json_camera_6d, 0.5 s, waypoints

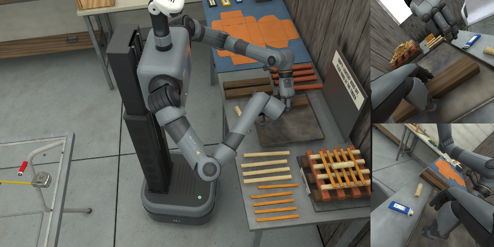R 336 -18 1511, 9 62 78, -6 -78 63, 54, tips 17 12 124, 27 82 125, 6 82 125, -13 40 67. L 465 -96 1621, 7 64 77, -10 -76 64, 52, tips 17 -21 124, 28 -95 127, 6 -85 124, -13 -40 64. Base. Camera 2100, -9 -63 -77
{"right": {"position": [0.336, -0.018, 1.511], "rotation": [-0.994, 0.103, 0.028, -0.063, -0.777, 0.627], "gripper": 0.054, "thumb": [0.017, 0.012, 0.124], "index": [0.027, 0.082, 0.125], "middle": [0.006, 0.082, 0.125], "ring": [-0.013, 0.040, 0.067]}, "left": {"position": [0.465, -0.096, 1.621], "rotation": [-0.993, 0.121, -0.011, -0.100, -0.760, 0.642], "gripper": 0.052, "thumb": [0.017, -0.021, 0.124], "index": [0.028, -0.095, 0.127], "middle": [0.006, -0.085, 0.124], "ring": [-0.013, -0.040, 0.064]}, "base": [0.000, 0.000, 0.000]}

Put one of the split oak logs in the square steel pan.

{"right": {"position": [0.336, -0.017, 1.510], "rotation": [-0.994, 0.103, 0.029, -0.063, -0.778, 0.625], "gripper": 0.054, "thumb": [0.017, 0.012, 0.124], "index": [0.027, 0.082, 0.125], "middle": [0.006, 0.082, 0.125], "ring": [-0.013, 0.040, 0.067]}, "left": {"position": [0.463, -0.109, 1.601], "rotation": [-0.992, 0.122, -0.010, -0.100, -0.760, 0.642], "gripper": 0.054, "thumb": [0.017, -0.010, 0.124], "index": [0.026, -0.081, 0.124], "middle": [0.006, -0.082, 0.124], "ring": [-0.014, -0.040, 0.067]}, "base": [0.000, 0.000, 0.000]}
